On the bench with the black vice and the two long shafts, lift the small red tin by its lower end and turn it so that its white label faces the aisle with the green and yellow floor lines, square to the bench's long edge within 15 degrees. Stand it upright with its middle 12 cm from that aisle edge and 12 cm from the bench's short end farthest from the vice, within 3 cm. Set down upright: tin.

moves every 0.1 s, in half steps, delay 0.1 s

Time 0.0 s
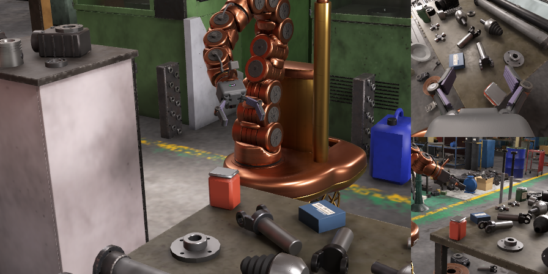C520 R523645680528550418405501468096e532580773

hold
R496506502502496501500
R488514505506492505493
R478524507511486509500
R468532509512480513491
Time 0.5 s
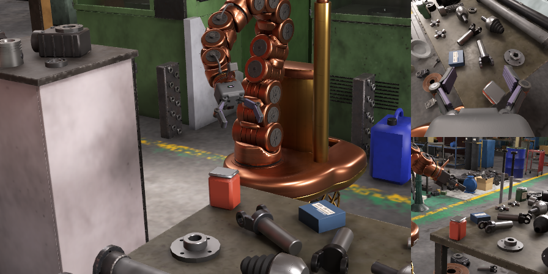C520 R522647681530553420406499465090e532579772

R464540514515474513500
R461544517517472514494
R460546515517470514500
R460544515515470513500
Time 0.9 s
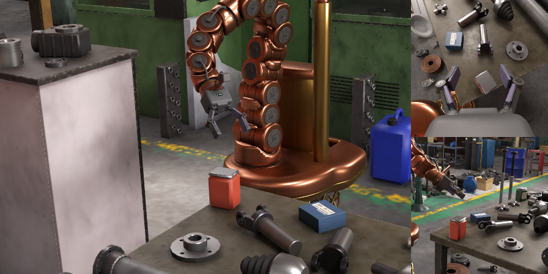C520 R514656683537564433415495448080e527580760

R459546517515470513500
R460544515514468512500
R460544515515468510500
R460544515515468510500
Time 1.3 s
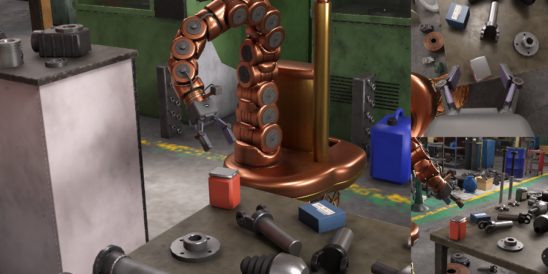C520 R506665687544575450430494429080e517582748

R461542514513470509500
R466540515513472506500
R471530512509476505500
R476524509507482504500
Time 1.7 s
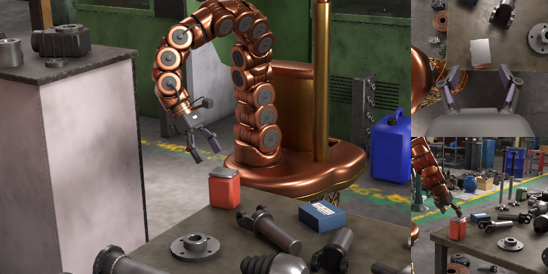C520 R498673690549581468447498415080e508586737

R485516505506488502500
R493508502502494501500
R497502503500498500500
hold
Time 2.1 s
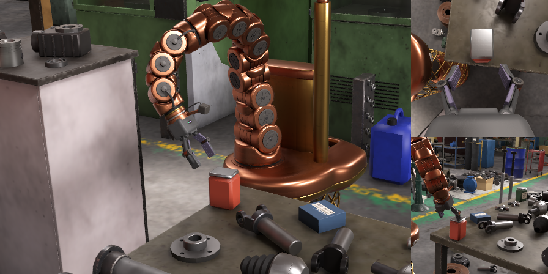C520 R495676691550583474454500411080e503589733

hold
R501504498
R504516493500502500500
R509530487499506502500
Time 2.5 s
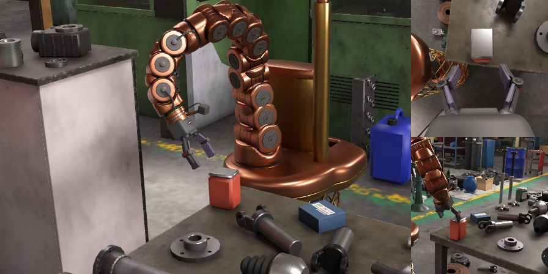C520 R495677691550583474454500411080e503589733

R514546483
R519558482500504503500e496524480
R524568481
R527572484
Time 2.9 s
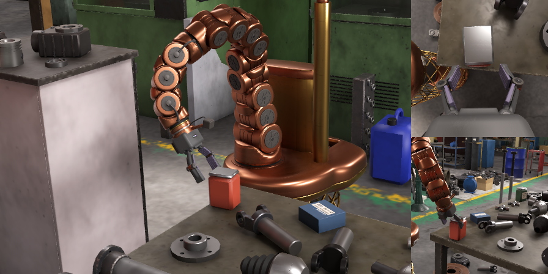C520 R498688687549583473451500413080e503593730

R527564487500500500500
R520552489
R515540492
R510530495
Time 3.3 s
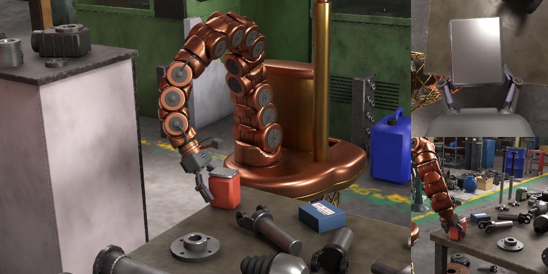C520 R504700684549583473451500413080e501600724

R508518497
R504510498
R501504498
hold
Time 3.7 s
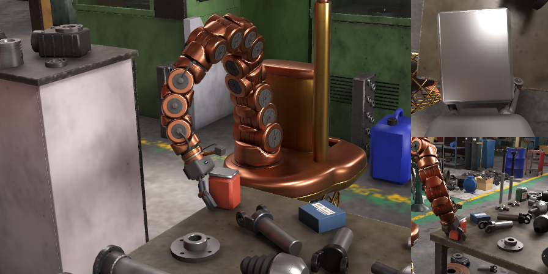C520 R505704684549583473451500413080e500602722

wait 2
R495498503
R492498506500500500460
R493498505500500500460
R497500503500500500460
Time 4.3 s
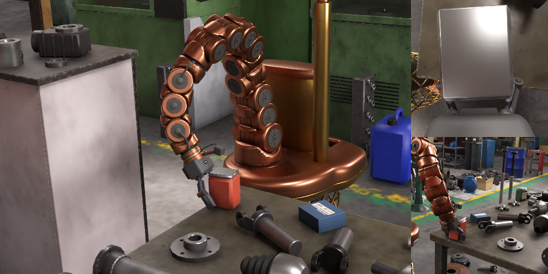C520 R504704684548583473451500413079e500602723

R500500500500500500460
R500500500500500500460
R500500500500500500490
R500500500500500500490
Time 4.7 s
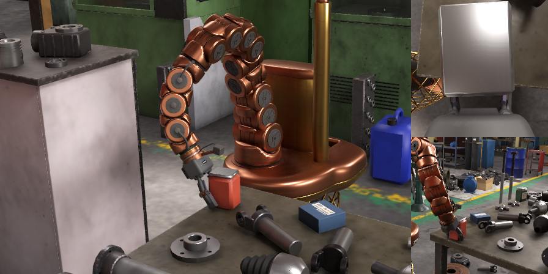C520 R504704684548583473451500413060e500602723

R500500500500500500490
R500498500
R500486500
R500470500
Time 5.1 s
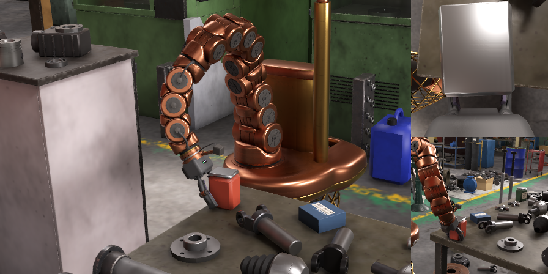C520 R504704684548583473451500413060e500602723

R500446500
R502428501
R499436502
R500456500
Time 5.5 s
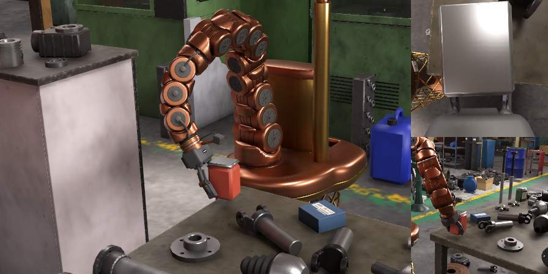C520 R504694684548584473451500413060e505597726

R498480499
hold
hold
hold
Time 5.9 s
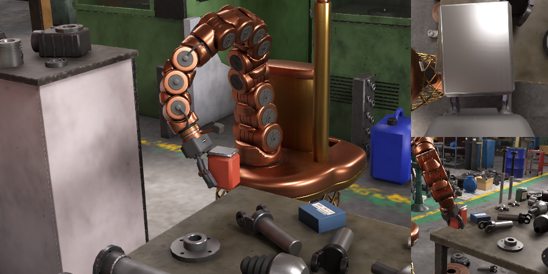C520 R504688685548583473451500413060e507594727

R500496500
hold
R503498500
R517498496498502499500
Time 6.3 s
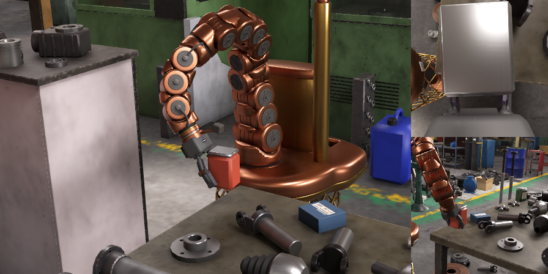C520 R504688684548583473451500413060e507594727

R536498492498504499500
R556500488500506500500
R565506483500508500500e550498501
R568524483500510500500e541504499
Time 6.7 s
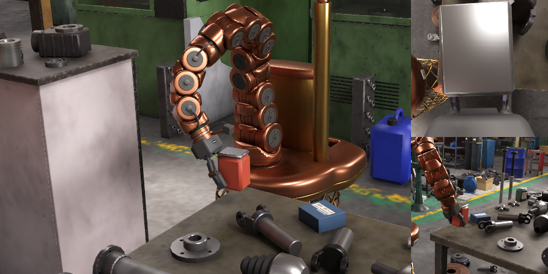C520 R513689682547583471448500415060e513594727

R563540486498512499500
R538548493498512499500
R514548502498510499500
R502538501
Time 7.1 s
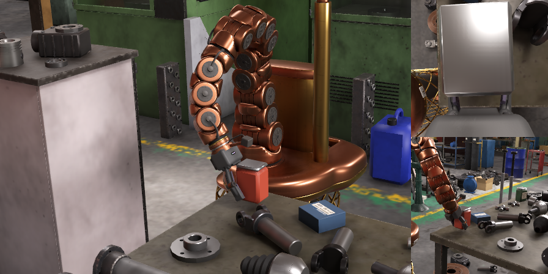C520 R523698680545583467441500419060e519596726

R499528502500502500500
R499516502
R497510503
R499506502
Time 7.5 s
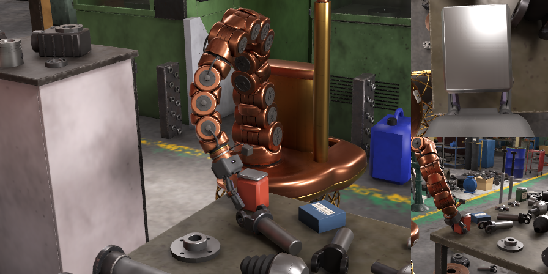C520 R523703680545583466440500420060e515599724

hold
hold
hold
R500502500502500501513
hold
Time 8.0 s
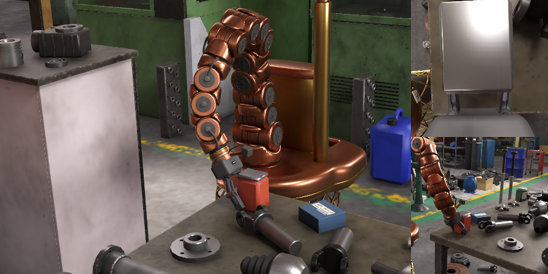C520 R523704680545583466440500420060e515600724

R500502500500500500500
hold
hold
hold
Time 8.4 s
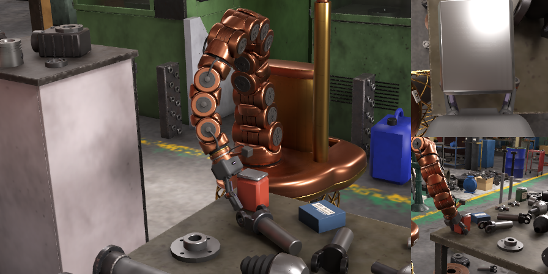C520 R523704680545583466440500420073e515600724

R497490503
R492476506
R485460511
R481448515
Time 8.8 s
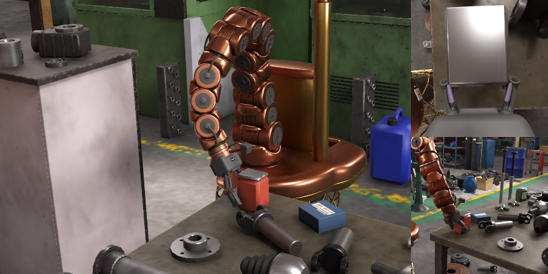C520 R522701681544583466440499420073e516599725

R480438517500500500506
R476430519
R474432517501500498507
R478438516
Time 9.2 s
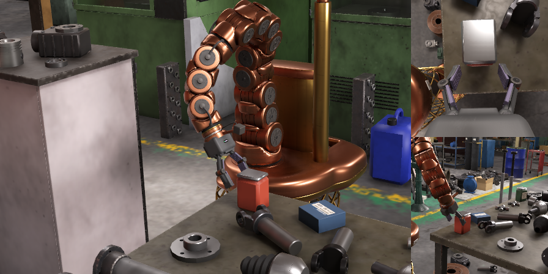C520 R517687685544583466440499420079e521592731

R482452511
R488466508e497484516
R492480503
hold
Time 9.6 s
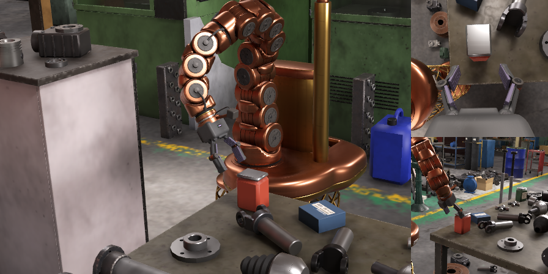C520 R514678687544583466439500420080e522588735

hold
hold
hold
hold
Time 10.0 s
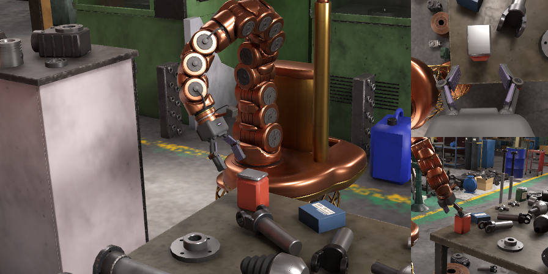C520 R514678687544583467440500420080e522587736

hold
hold
hold
hold
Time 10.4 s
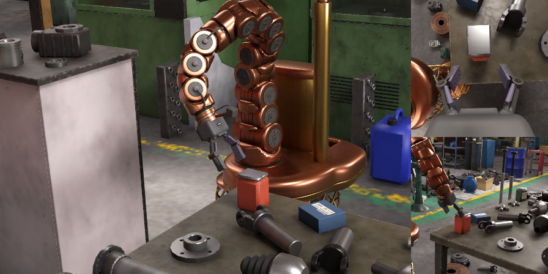C520 R514678687545583467440500420080e522587736

hold
hold
hold
hold
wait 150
done
